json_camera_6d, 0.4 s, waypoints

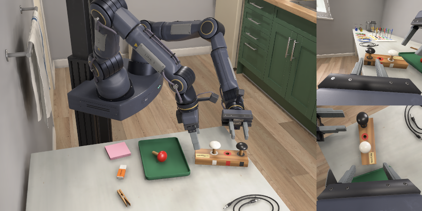R 130 111 1200, 25 85 46, -8 49 -87, 82. L 294 108 1277, -6 63 -78, -100 -3 5, 36. Camera 773, 0 -87 -49
{"right": {"position": [0.130, 0.111, 1.200], "rotation": [0.964, -0.183, -0.193, -0.081, 0.489, -0.869], "gripper": 0.082}, "left": {"position": [0.294, 0.108, 1.277], "rotation": [-0.003, -0.777, -0.630, -0.998, -0.033, 0.046], "gripper": 0.036}}

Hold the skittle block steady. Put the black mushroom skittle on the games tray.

{"right": {"position": [0.143, 0.166, 1.232], "rotation": [0.964, -0.183, -0.192, -0.081, 0.489, -0.869], "gripper": 0.082}, "left": {"position": [0.288, 0.148, 1.243], "rotation": [-0.003, -0.777, -0.630, -0.998, -0.034, 0.046], "gripper": 0.036}}
